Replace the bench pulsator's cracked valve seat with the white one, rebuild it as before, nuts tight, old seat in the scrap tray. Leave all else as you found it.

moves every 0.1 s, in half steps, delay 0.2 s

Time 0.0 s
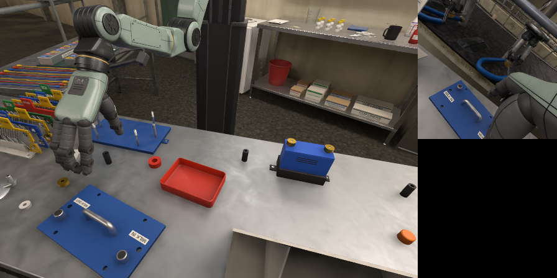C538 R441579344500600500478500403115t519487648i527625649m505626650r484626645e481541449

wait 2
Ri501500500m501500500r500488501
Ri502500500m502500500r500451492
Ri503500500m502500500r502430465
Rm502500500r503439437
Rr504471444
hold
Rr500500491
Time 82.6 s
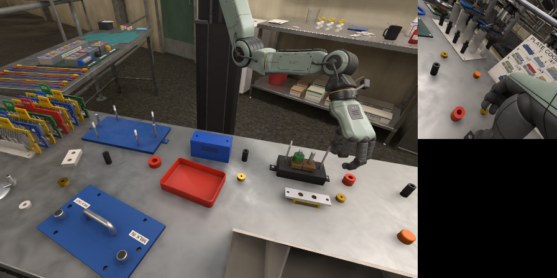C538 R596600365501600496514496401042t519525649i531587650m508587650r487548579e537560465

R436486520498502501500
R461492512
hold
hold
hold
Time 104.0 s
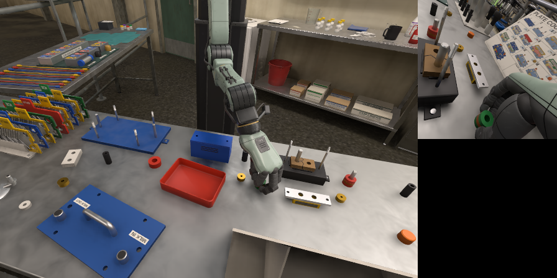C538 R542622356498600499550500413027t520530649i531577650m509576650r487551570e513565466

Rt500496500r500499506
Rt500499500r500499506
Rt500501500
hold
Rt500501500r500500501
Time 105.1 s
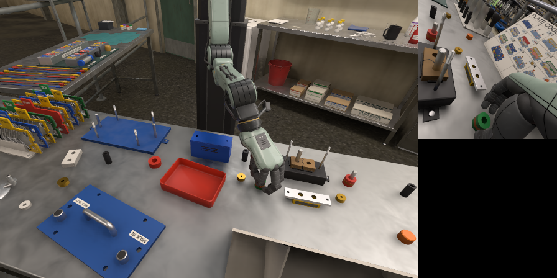C538 R542616356498600498549499413043t519525649i531587650m509587650r487549579e513565466

R531436515
R552438524499500498500
R567442533500500497500
R572444536500500497500
R573446538497500497500
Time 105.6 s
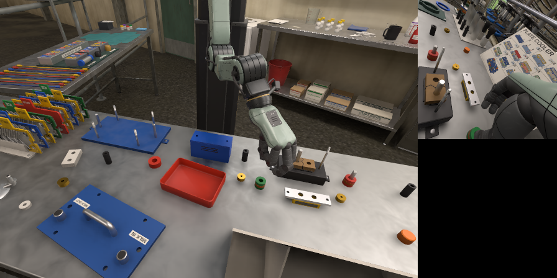C538 R553599361500600497549497413043t519525649i531587650m509587650r487549579e516566468

R569456536497500497500
R564468532
R549492524500498497500
R533518514
R516538507500500497500
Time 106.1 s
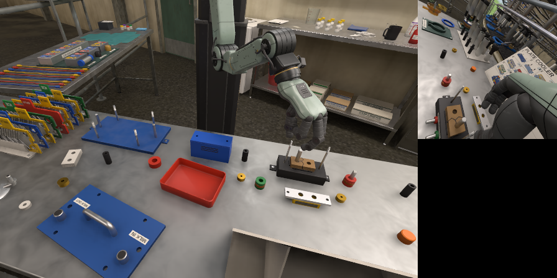C538 R571589371502600495549495413043t519525649i531587650m509587650r487549579e521566471

R505544503
R500530500
hold
hold
hold
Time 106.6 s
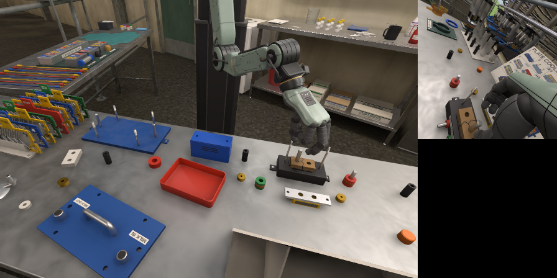C538 R573597371503600495549494413043t519525649i531587650m509587650r487549579e521567474

R500514500t500504500i500495500m500496500
R500528500t500506500i500494500m500495500
R498532501i500494500m500495500
R500530500t500505500i500494500m500495500
R500522500t500504500i500494500m500495500
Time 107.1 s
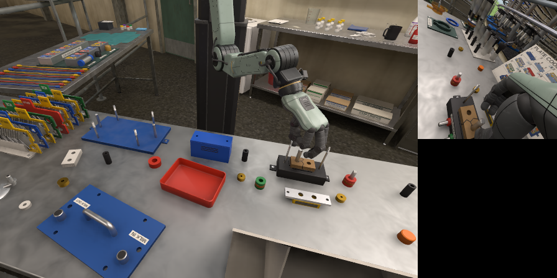C538 R573602371503600495549494413033t520530649i531581650m509582650r487549579e520568475

R500514500t500505500i500494500m500495500
Rt500505500i500494500m500495500
Rt500505500i500494500m500495500
Rt500505500i500494500m500495500
Rt500505500i500493500m500495500
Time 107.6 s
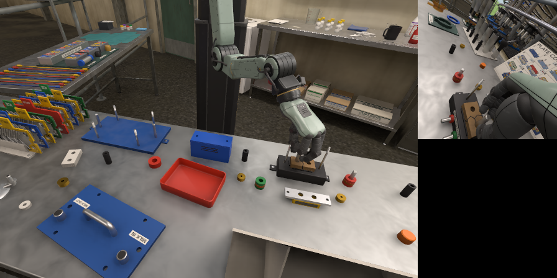C538 R573605371503600495549494413018t520537649i531572650m509575650r487549579e520568476

Rt500505500i500493500m500495500
Rt500505500i500493499m500495500
Rt500505500m500495500
Rt500501500m500494500
Rt500504499m499498499
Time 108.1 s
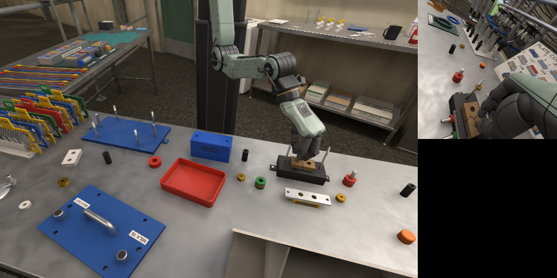C538 R573605371503600495549494413003t520543649i531563650m509568650r487549579e520568476

Rt500508497i499497499m499498498r500500497
hold
Rt500507498m500497498r500500496
Rt500505499r500500497
Rm500495498r500500497
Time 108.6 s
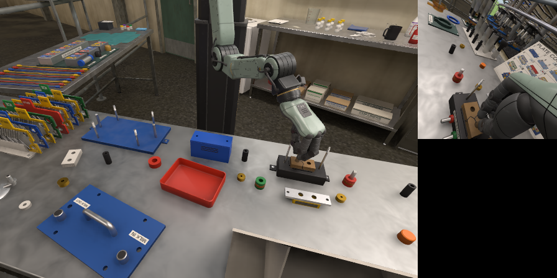C538 R573605371503600495549494413000t520545648i531562650m508568650r487549576e520568476

R500492500r500500497
R500486500r500501497
R500478500r500501497
R498474501t499506498
R500482500r500501498
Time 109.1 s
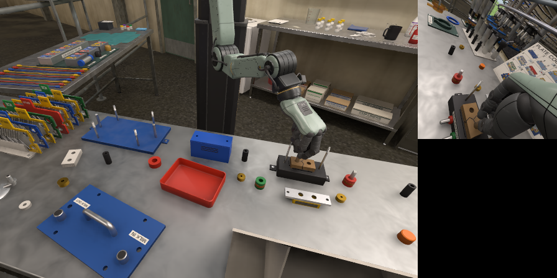C538 R573602371503600495549494413000t520545649i531561650m508567650r487550571e520568475

R500494500i499497499
hold
hold
R500492500t500507498r500501499
R500482500
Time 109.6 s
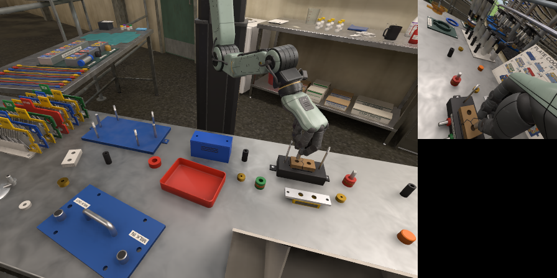C538 R573600371503600495549494413000t520545649i530561650m508567650r487551569e521567475

R500474500m500495498
R497468500
R496458498r500500499
R489456496
R469474485498500501500
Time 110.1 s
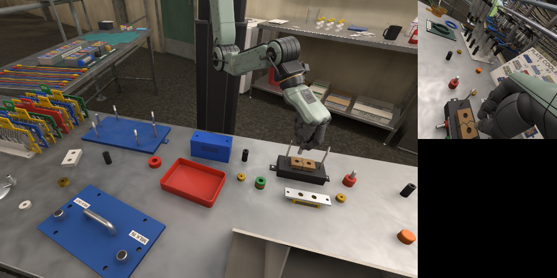C538 R572591371503600495549494413000t520545649i530561650m508567650r487552568e521567473

R445502475
R425522467498500501500
R412532461
R408536459497500500500
R414540463496500501500
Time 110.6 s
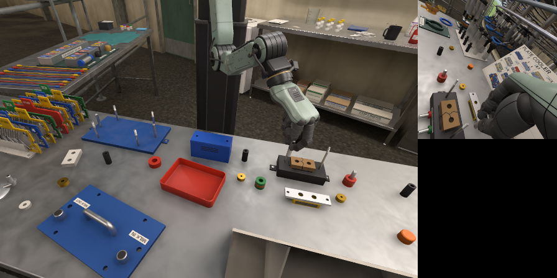C538 R554594363503600494549493413000t520545649i530561650m508567650r487551568e517566470

R438544473
R464544486
R485526494
R497508500
hold
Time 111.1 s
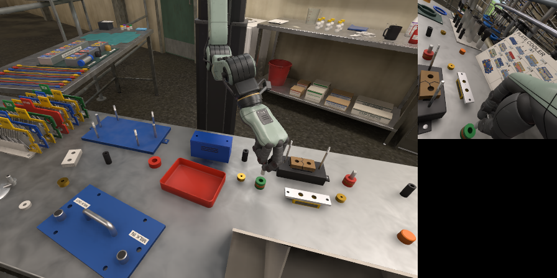C538 R542604357502600492550492414000t520545649i530561650m508567650r487551568e512566469

R500500500
R500502500t499507498i500498500
R503516500
R503530500
R501528502
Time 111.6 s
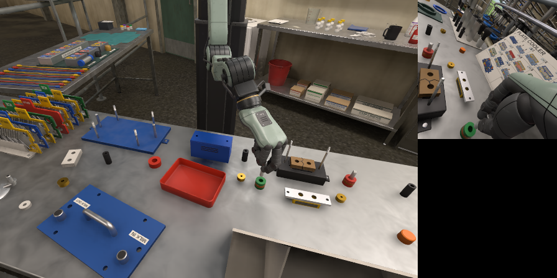C538 R542605357502600492549492413000t520545649i531561650m508567650r487551568e512566470

R501520502
R500518500
R500518500
R500518500
R500520500
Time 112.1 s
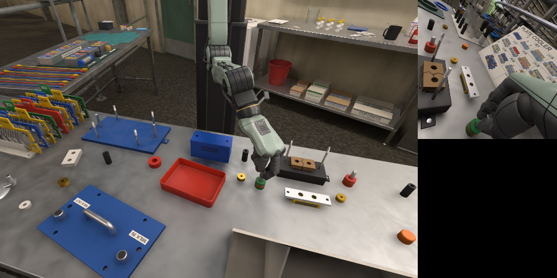C538 R543612357502600492549492413000t520545649i531561650m508567650r487551568e512567471

R500518500
R500512500
R500508500
R500502500
hold
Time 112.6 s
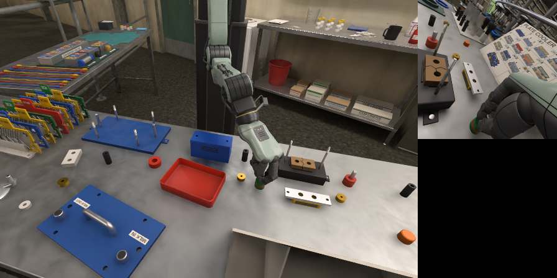C538 R543616357502600492549492413000t520545649i531560650m508567650r487551568e512567471

hold
Rt499505498i500499499m500496498
Rt500502500i500499500m500498500
Rt500499500i500501500m500501500
hold
Rt500499500i500502500m500501500
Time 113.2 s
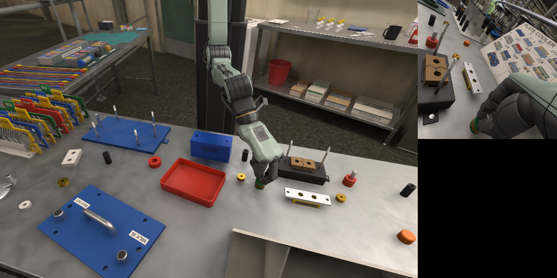C538 R543616357502600492549492413001t520544649i531561650m508568650r487551568e512567471

Rt500499500i500502500m500501500
Rt500497500i500504500m500503500
Rt500493500i501510500m500507500r500499503
Rt500491499i500516499m500511499r500498507
Rt500489500i500516500m500511500r500497508
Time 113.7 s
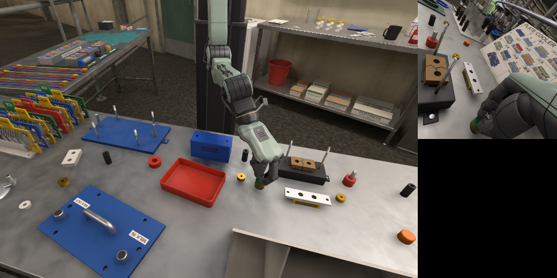C538 R543616357502600492549492413009t520541649i531565650m508572650r487551568e512567471

Rt500489500i499513500m500510500r500498508
Rt500489500i499511501m500510500
Rt500489500i500510500m500510500r500500503
Rt500489500i500511500m500511500r500500502
Rt500491500i500509500m500508500
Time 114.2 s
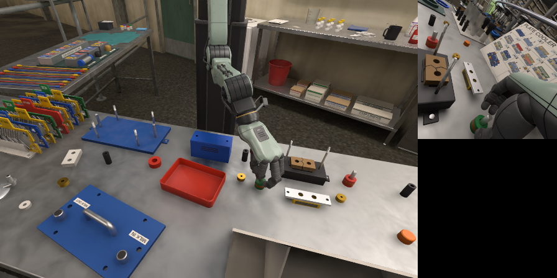C538 R543616357502600492549492413044t520524649i531587650m508589650r487548578e512567471

Rt500495500m500504500
hold
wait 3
R500496500
R500478500
R504458502500502500500
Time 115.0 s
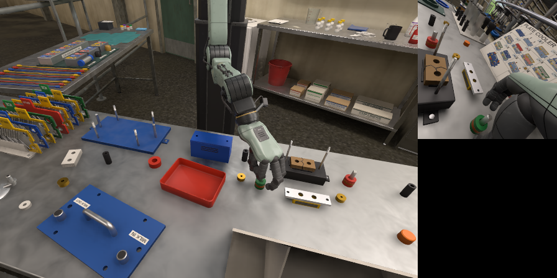C538 R543616357502600492549492413061t520516649i531596650m508596650r487548580e512567471

R519442507500512500500
R534432513503524500500
R547436515504532499500
R555444516504534499500
R557450518504536499500
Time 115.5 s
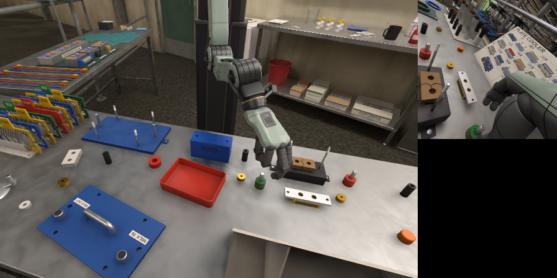C538 R548602359501600492538492408061t520516649i531596650m508596650r487548580e516567472

R557452518504536499500
R557462518506536500500
R554478517506534500500
R553506516503534500500
R553536516504534499500
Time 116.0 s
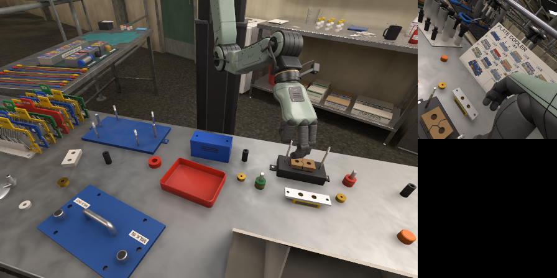C538 R565589365500600496501496400061t520516649i531596650m508596650r487548580e525565469

R553556516504532499500
R547568515503530500500
R530568511503520500500
R513558502
R502534499
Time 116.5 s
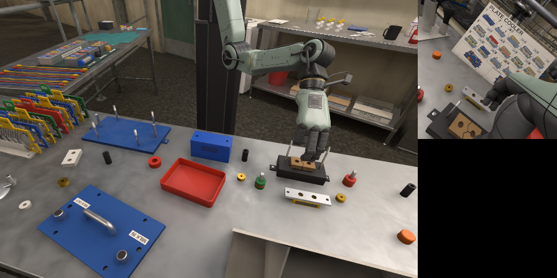C538 R577602369499600499475499403061t520516649i531596650m508596650r487548580e533563469

R498510501
hold
hold
R500510500t500504500i500498500m500498500
R498518501t500507500i500495500m500495500
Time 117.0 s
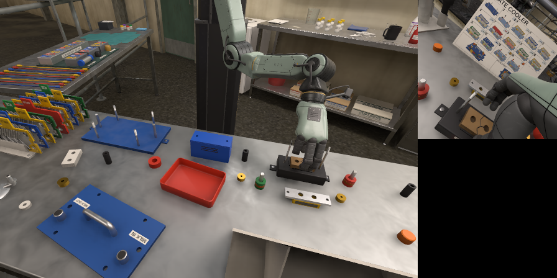C538 R577608369500600500473500404061t520516649i531596650m508596650r487548580e533563470

R498520501m500495500
R500518500t500505500i500495500m500495500
R500514500t500504500i500495500m500495500
R500510500i500495500m500495500
Rt500503500i500495500m500495500
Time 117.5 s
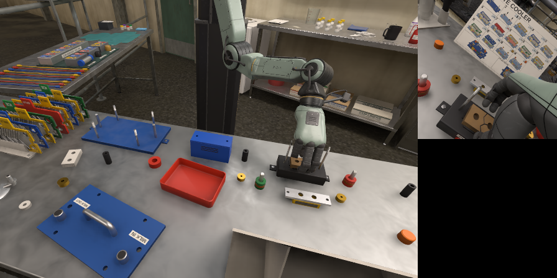C538 R577613369500600500473500404046t520524649i531589650m508589650r487548580e532564470

Rt500504500i500495500m500495500
Ri500495500m500495500
Rt500499500i500495500m500495500
Rt500501500i500499500m500499500
Rt500506499i500498499m500499499r500500499
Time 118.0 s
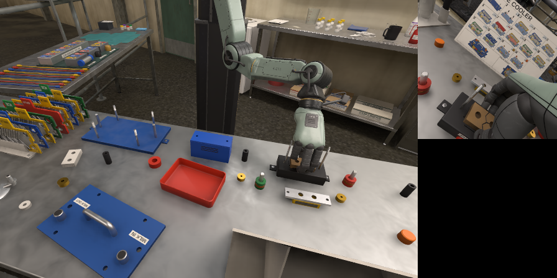C538 R577614369500600500473500404038t520526649i531582650m508582650r487548580e532564470

Rt500510498m500499499r500500496
Rt500508498
R500492500t500508499i500496500m500496499r500500496
R500486500t500507499r500500497
R500478500r500500497
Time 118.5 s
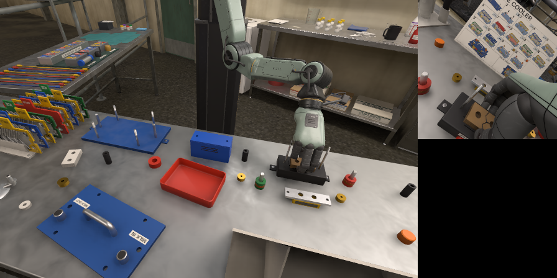C538 R577613369500600500473500404036t520527648i531583650m509583650r487548576e532564470

R498474501i499496499r500500497
R500482500r500501497
R500494500
hold
Rt501507499r500501498
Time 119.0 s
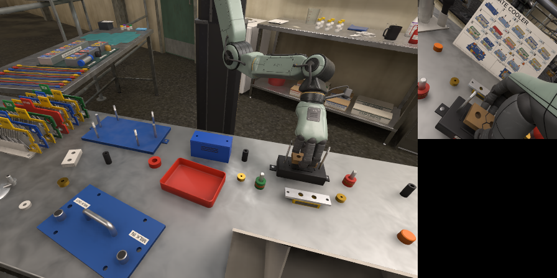C538 R577609369500600500473500404036t520527649i531582650m509582650r487549571e532564470

R500498500
R500492500
R500484500
R500474500
R500466500
R500458500
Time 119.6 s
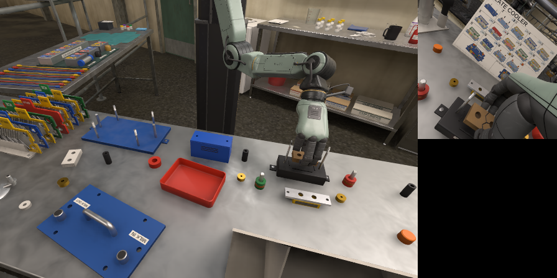C538 R577605369500600500474500404036t520527649i531582650m509582650r487550569e533563470

R500450500
R500446500
R497446500
R486450499500498500500
R471456496500494500500
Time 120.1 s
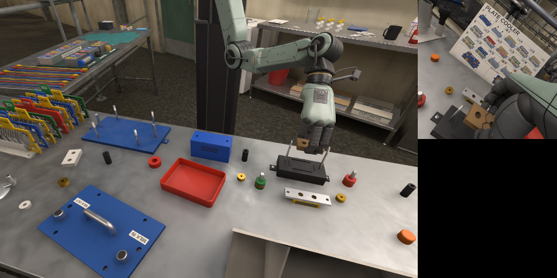C538 R577592369500600500474500404036t520527649i531582650m509582650r487550569e534562467

R440476493500486500500
R413496493500480500500
R399510491502478499500
R396516491500476500500
R397524490500476500500
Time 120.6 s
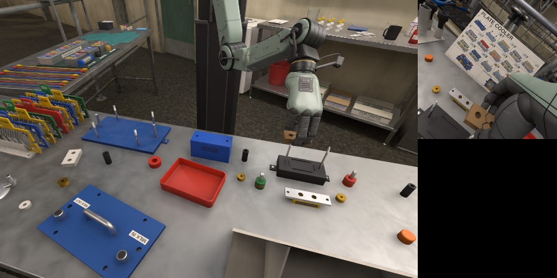C538 R556588367500600500490500401036t520527649i531582650m509582650r487550569e525565469

R400530490500478500500
R400532490500478500500
R399532491498478501500
R399532491498478501500
R400530493500478500500
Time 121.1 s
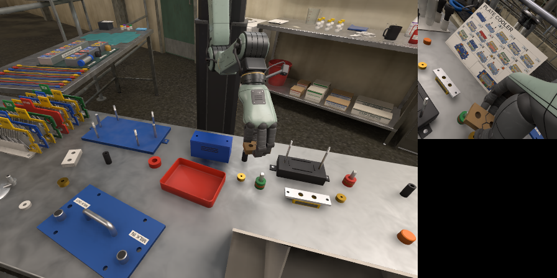C538 R531595364500600500510500400036t520527649i531582650m509582650r487550569e513568474

R400530490500476500500
R400532490500476503500
R400530490500478503500
R404530492500480500500
R418524493500482500500
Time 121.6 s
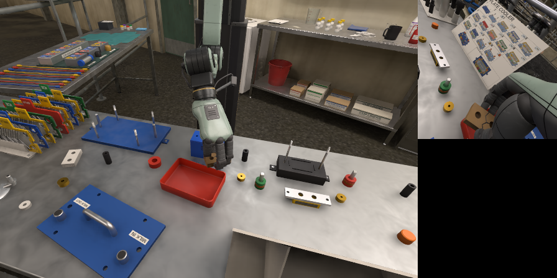C538 R501605361500600500534500406036t520527649i531582650m509582650r487550569e503567471

R439518496500486500500
R468508496498492501500
R492502499
hold
hold
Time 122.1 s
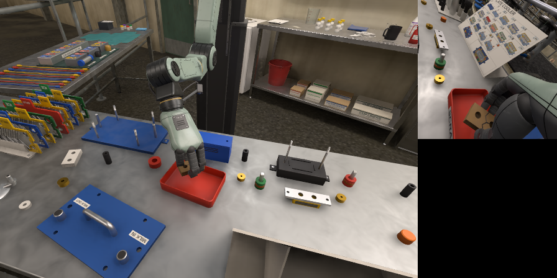C538 R490608360501600500542499409036t520527649i531582650m509582650r487550569e497565467

R500518500
R499536498
R499542498502498499500
R500538497
R500534497499500498500
